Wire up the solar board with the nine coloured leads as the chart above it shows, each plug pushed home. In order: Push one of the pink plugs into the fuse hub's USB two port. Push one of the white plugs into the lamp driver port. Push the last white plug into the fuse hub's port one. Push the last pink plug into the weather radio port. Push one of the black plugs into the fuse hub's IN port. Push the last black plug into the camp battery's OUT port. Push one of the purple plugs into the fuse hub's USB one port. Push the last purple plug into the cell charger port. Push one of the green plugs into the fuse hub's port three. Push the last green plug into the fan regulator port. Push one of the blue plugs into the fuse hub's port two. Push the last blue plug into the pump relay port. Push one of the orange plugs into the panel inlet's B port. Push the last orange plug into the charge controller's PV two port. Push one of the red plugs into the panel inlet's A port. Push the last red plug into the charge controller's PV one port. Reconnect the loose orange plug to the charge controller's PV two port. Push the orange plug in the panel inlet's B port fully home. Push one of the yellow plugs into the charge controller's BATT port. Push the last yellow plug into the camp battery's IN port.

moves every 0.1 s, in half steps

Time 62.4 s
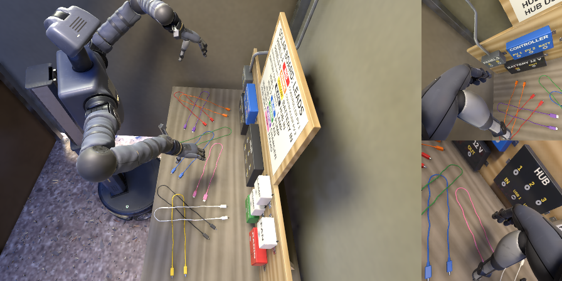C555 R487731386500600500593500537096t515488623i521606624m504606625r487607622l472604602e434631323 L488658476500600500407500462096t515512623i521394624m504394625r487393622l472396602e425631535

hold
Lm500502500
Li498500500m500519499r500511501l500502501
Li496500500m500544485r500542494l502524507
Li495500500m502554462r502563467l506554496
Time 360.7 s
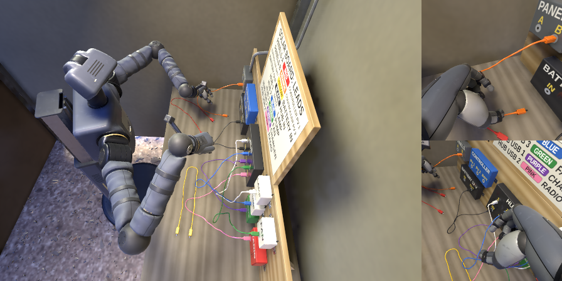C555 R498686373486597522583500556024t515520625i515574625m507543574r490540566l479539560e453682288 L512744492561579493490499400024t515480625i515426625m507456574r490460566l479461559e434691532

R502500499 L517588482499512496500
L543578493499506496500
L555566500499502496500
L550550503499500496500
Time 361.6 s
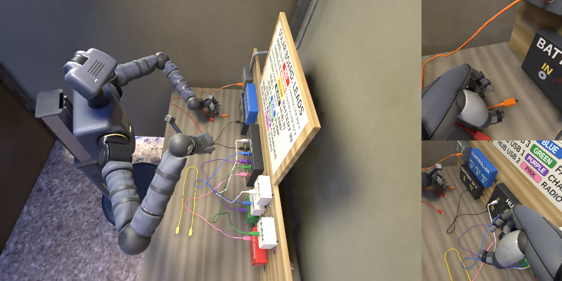C555 R498686372486597522583500556024t515520625i515574625m507543574r490540566l479539560e453682288 L526764491565576490486499401024t515480625i515426625m507456574r490460566l479461559e440704526

Lt500498500i500502500
L516508499t500495500i500505500
L534518497500504500500
L544528495500506500500t500495500i500505500
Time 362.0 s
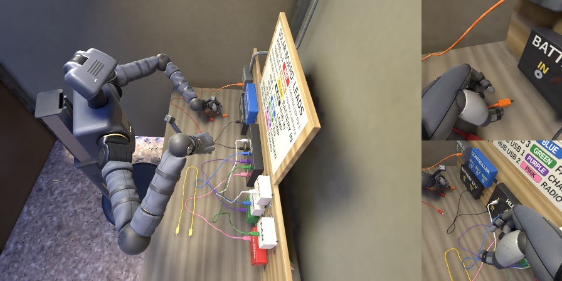C555 R498686372486597522583500556024t515520625i515574625m507543574r490540566l479539560e453682288 L531766491564576489485499401017t516476625i515430625m507456574r490460566l479461559e442705524

L544534498t500498499i500502499
L531534496500502500500t500490498i501510498m500500498r500499498l500500499
L518530498t500499500i500502500m499500500r500499500l500500501
L507520500t500492498i500507498m500500499r500500499l500500499
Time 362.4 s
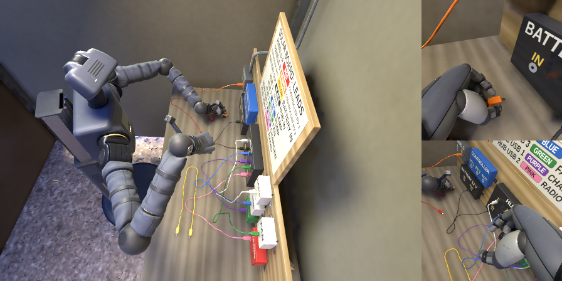C555 R498686372486597522583500556024t515520625i515574625m507543574r490540566l479539560e453682288 L537774490564576488483499401009t516470624i516436625m506456573r490459565l479461559e445709519

Lt499502501i499498501m500500501r500500501l500500501
Lt499504501i499497501
Li499495502
Lt498501501i499498501
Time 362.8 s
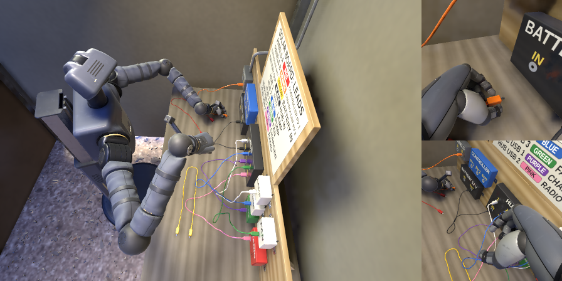C555 R498686372486597522583500556024t515520625i515574625m507543574r490540566l479539560e453682288 L537773490564576488483499401010t516472624i515436625m506456574r490459566l479461560e445709519

L498504501500502500500t499496501i500502501
L498506501t499495500i500504500
L500506500500500500500t499493499i500505500
Lt499493499i501506500
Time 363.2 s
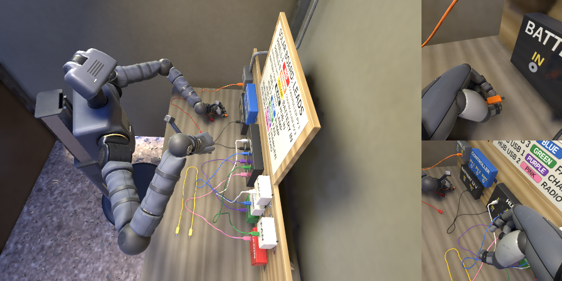C555 R498686372486597522583500556024t515520625i515574625m507543574r490540566l479539560e453682288 L537773490565575488483499401004t516467625i516439626m506456574r490459566l479461560e445709519

Li501506500
Lt500496499i501505498
Lt501485494i503517493m500500498r500500498l500500498
Lt502473488i505527487m500500497r500500497l501500497
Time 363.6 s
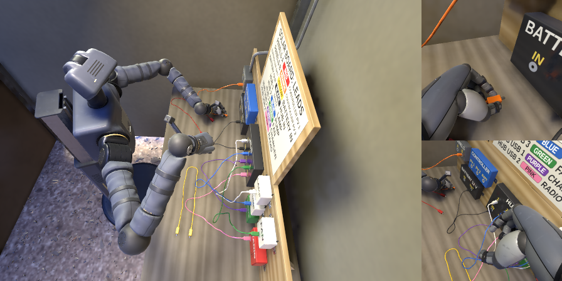C555 R498686372486597522583500556024t515520625i515574625m507543574r490540566l479539560e453682288 L537773490565575488483499401002t516465624i517441626m506456574r490459566l479461560e445709519

L500506500t502469485i505530484m500500497
Lm500500497r500500497l501499497
L498504501t503470486i506530485m500500497r500500497
L490488499m500500497l500500498
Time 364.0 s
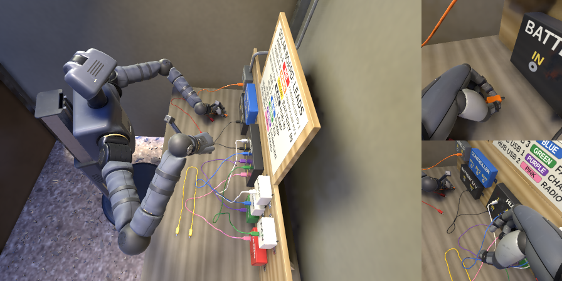C555 R498686372486597522583500556024t515520625i515574625m507543574r490540566l479539560e453682288 L536773490565575488483499402000t516464624i516442625m507456569r491460561l479460555e445709519

L478468500499500503500m500500497r500500497l500500498
L455444501499500503500t502476489i504525488m500500497l500500498
L431430500501500504500t501482493i503519492m500500497r499499497l500499498
L418422499502498506500t501486495i502516494m500500497r499499497l500499498
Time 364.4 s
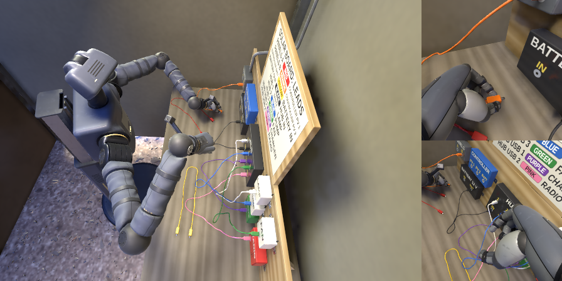C555 R498686372486597522583500556024t515520625i515574625m507543574r490540566l479539560e453682288 L525761490563577488483499401001t515464624i516441625m507456565r490459558l479460553e441703526

L413420499502496506500t502482493i502519492m500500497l500499498
L423420510501488504500t503478492i504522491m500499498r500499499e469452532
L437422520501478504500t503475490i505525489r500498499l500499499e480454520
L456434524501474502500t504473488i506528487
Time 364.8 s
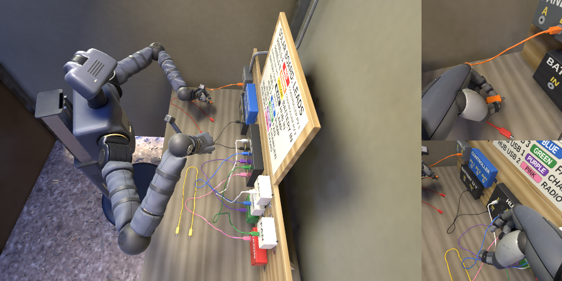C555 R498686372486597522583500556024t515520625i515574625m507543574r490540566l479539560e453682288 L510745493562579495494499400001t515464624i516441625m507455563r490458556l478458551e434693533

L474452522500476500500t504470486i506531484
L488476515500484500500
L497490507t504472487i506529485
Lt503479492i504521491m500500499
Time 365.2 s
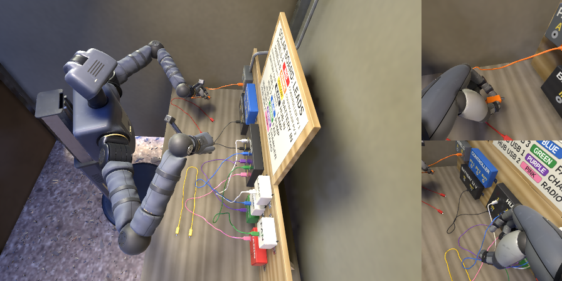C555 R498686372486597522583500556024t515520625i515574625m507543574r490540566l479539560e453682288 L507740496562579501503499400001t516464624i516442625m507455563r490457556l478458551e433691533

Lt502487496i503514495r500499499
hold
L498500501 B500500498
Lm500500501 B500500490
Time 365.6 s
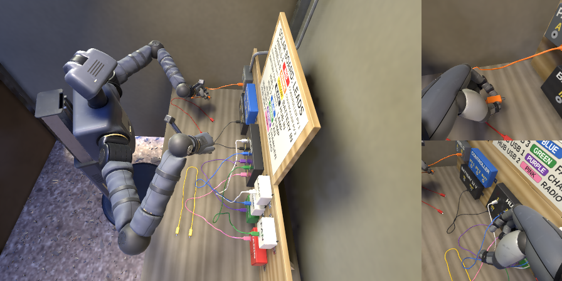C555 R498686372486597522583500555024t515520625i515574625m507543574r490540566l479539560e453682287 L508740495562579501503499400002t516465624i517441626m507455562r490456555l478458551e434691533

B500500474
L501500497 B500500457
R499500496 L501500494 B500500444
R498500494 L501500494 B500500436
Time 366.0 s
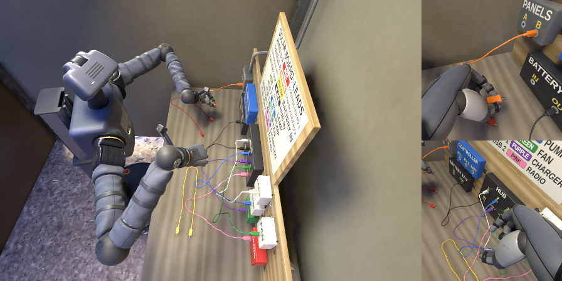C555 R492686357489597523590500544024t515520625i515574625m507543574r490540566l479539560e439682280 L518740478561579493489499401002t516465624i517441626m507455563r490456555l478458551e447691527

L501498497t503486495 B500500433
B500500436
B500500446
B500500459
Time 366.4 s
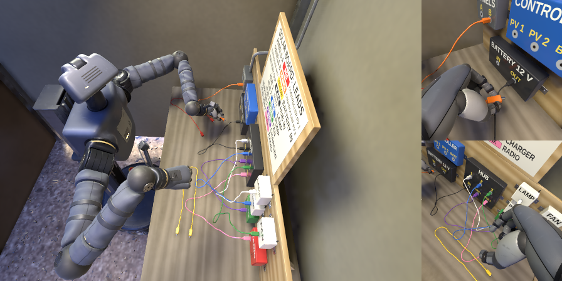C555 R482686340493597525596500529024t515520625i515574625m507543574r490540566l479539560e414682272 L527740455559579483473499404002t517465624i517441626m507455563r490456555l478458551e468691513

L499502503 B500500477
R502500503 L501502504
R503500505 L499500506
hold
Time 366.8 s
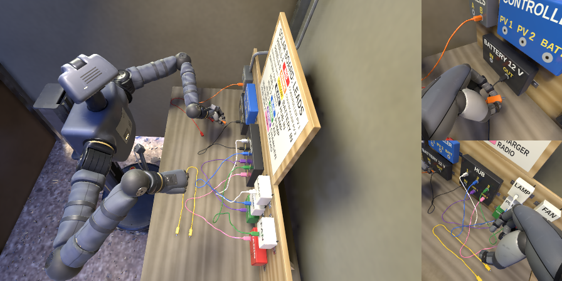C555 R479686336494597525597500525024t515520625i515574625m507543574r490540566l479539560e408682271 L529740449559579480470499405002t517465624i517441626m507455563r490456555l478458551e472691509

hold
hold
hold
hold
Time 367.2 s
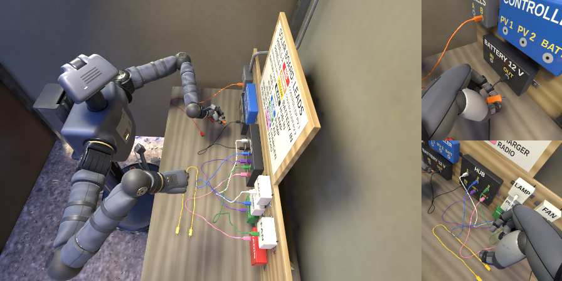C555 R480686336494597525597500525024t515520625i515574625m507543574r490540566l479539560e409682271 L529740449559579481470499405002t517465624i517441626m507455563r490456555l478458551e472691509

hold
L501478516500488500500e501472494
L502452532501474497500e500440493
L512428545499460496500t503484495i501516494e499418484
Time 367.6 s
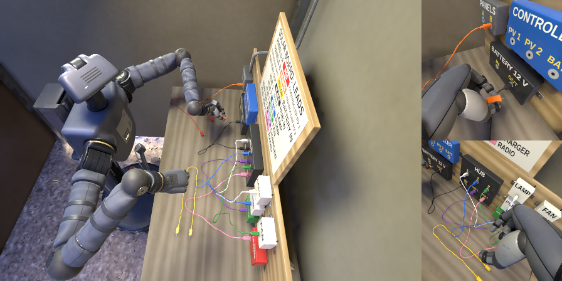C555 R480686336494597525597500525024t515520625i515574625m507543574r490540566l479539560e409682271 L530733454562578488482499402002t517465624i517441626m507455563r490456555l478458551e472685509

L528422554501454497500t504481493i502519492e498412475
L556442545501462497500t504478491i503522490e503432467
L578470528501474497500t503480492i503520492e514470460
L577496512t502478491i503522490
